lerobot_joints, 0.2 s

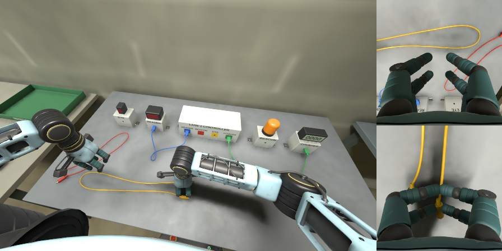R joints 48 5 -86 94 48 -89 70, 315 81 15, -1 4 -100, 96 28 1, 0, tips 19 -4 109, 19 6 109, -19 10 108, -19 -11 108. L joints 90 109 -105 136 78 -79 -62, 284 390 139, 0 0 -100, 0 100 0, 22, tips 19 19 131, 19 -19 131, -19 -19 131, -19 20 131. Torso joints 793. Base. Head 12 50. Camera 127 18 638, 62 13 -77, 20 -98 0
{"right_j1.pos": 47.6, "right_j2.pos": 5.3, "right_j3.pos": -86.4, "right_j4.pos": 93.6, "right_j5.pos": 48.3, "right_j6.pos": -89.1, "right_j7.pos": 70.1, "right_grip.pos": 0, "right_thumb_x.pos": 18.6, "right_thumb_y.pos": -4.1, "right_thumb_z.pos": 108.9, "right_index_x.pos": 18.6, "right_index_y.pos": 6.4, "right_index_z.pos": 109.3, "right_middle_x.pos": -18.6, "right_middle_y.pos": 10.2, "right_middle_z.pos": 107.7, "right_ring_x.pos": -18.6, "right_ring_y.pos": -11.0, "right_ring_z.pos": 108.0, "left_j1.pos": 89.8, "left_j2.pos": 109.1, "left_j3.pos": -105.5, "left_j4.pos": 136.3, "left_j5.pos": 78.4, "left_j6.pos": -79.0, "left_j7.pos": -61.5, "left_grip.pos": 20, "left_thumb_x.pos": 18.9, "left_thumb_y.pos": 19.2, "left_thumb_z.pos": 131.1, "left_index_x.pos": 18.6, "left_index_y.pos": -19.4, "left_index_z.pos": 131.1, "left_middle_x.pos": -18.6, "left_middle_y.pos": -19.0, "left_middle_z.pos": 130.6, "left_ring_x.pos": -18.6, "left_ring_y.pos": 19.5, "left_ring_z.pos": 130.7, "t1.pos": 792.6, "forward.pos": 0.0, "left.pos": 0.0, "turn_left.pos": 0.0, "pan.pos": 11.6, "tilt.pos": 50.4}

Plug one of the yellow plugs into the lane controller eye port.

{"right_j1.pos": 55.7, "right_j2.pos": 10.9, "right_j3.pos": -85.3, "right_j4.pos": 94.0, "right_j5.pos": 57.9, "right_j6.pos": -88.1, "right_j7.pos": 41.0, "right_grip.pos": 0, "right_thumb_x.pos": 18.6, "right_thumb_y.pos": 12.7, "right_thumb_z.pos": 90.2, "right_index_x.pos": 18.6, "right_index_y.pos": -17.6, "right_index_z.pos": 80.3, "right_middle_x.pos": -18.6, "right_middle_y.pos": -12.5, "right_middle_z.pos": 82.9, "right_ring_x.pos": -18.6, "right_ring_y.pos": 11.8, "right_ring_z.pos": 83.1, "left_j1.pos": 89.9, "left_j2.pos": 109.1, "left_j3.pos": -105.3, "left_j4.pos": 136.4, "left_j5.pos": 78.5, "left_j6.pos": -79.2, "left_j7.pos": -61.5, "left_grip.pos": 20, "left_thumb_x.pos": 18.9, "left_thumb_y.pos": 19.2, "left_thumb_z.pos": 131.1, "left_index_x.pos": 18.6, "left_index_y.pos": -19.8, "left_index_z.pos": 131.2, "left_middle_x.pos": -18.6, "left_middle_y.pos": -19.3, "left_middle_z.pos": 130.7, "left_ring_x.pos": -18.6, "left_ring_y.pos": 19.6, "left_ring_z.pos": 130.7, "t1.pos": 791.8, "forward.pos": 0.0, "left.pos": 0.0, "turn_left.pos": 0.0, "pan.pos": 11.5, "tilt.pos": 50.4}
